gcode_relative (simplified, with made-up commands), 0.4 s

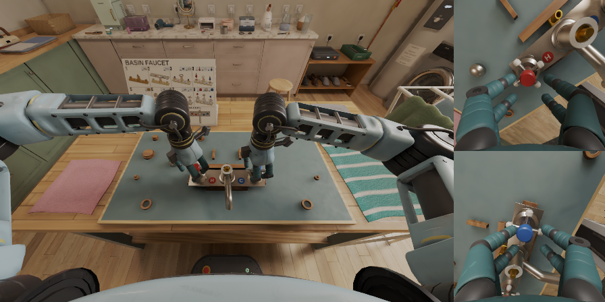R 387 -92 116, 0 -1 -100, -97 -26 0, 36, tips 18 -26 131, 19 26 131, -19 26 131, -19 -26 131. L 386 109 122, 0 0 -100, -65 -76 0, 42, tips 19 29 131, 19 -29 131, -19 -29 132, -19 29 131. Base. Head 0 51. Camera 130 -1 534, 63 0 -78, 0 -100 0

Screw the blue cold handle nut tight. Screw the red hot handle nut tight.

T1 G91 G1 X4.0 Y5.9 Z1.0
T1 M100 (thumb) 1.1 -1.4 0.1
T2 G91 G1 X0.2 Y1.8 Z-2.0 A0.0 B0.0 C0.0 S32.6
T2 M100 (thumb) 0.0 -5.5 -1.2
T2 M100 (index) 0.0 8.1 -1.7
T2 M100 (middle) 0.0 7.9 -1.3
T2 M100 (ring) 0.0 -8.2 -1.7
